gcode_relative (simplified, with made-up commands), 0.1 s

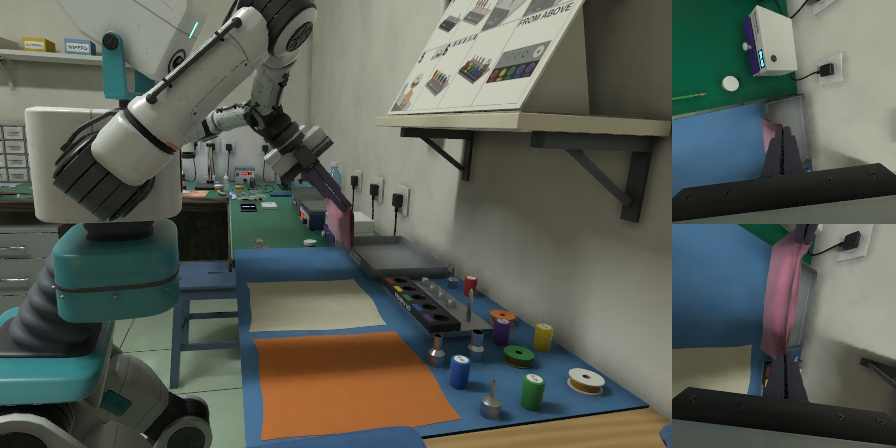R 478 -3 163, 67 -9 -74, 74 -9 67, 2. L 501 190 163, 66 -8 -75, 74 -9 66, 2. Base. Camera 132 -877 326, 35 91 -21, 94 -34 4

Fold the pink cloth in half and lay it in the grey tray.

T1 G91 G1 X0.0 Y0.0 Z0.0 A0.0 B0.0 C0.0 S2.2
T2 G91 G1 X0.0 Y0.0 Z0.0 A0.0 B0.0 C0.0 S2.0
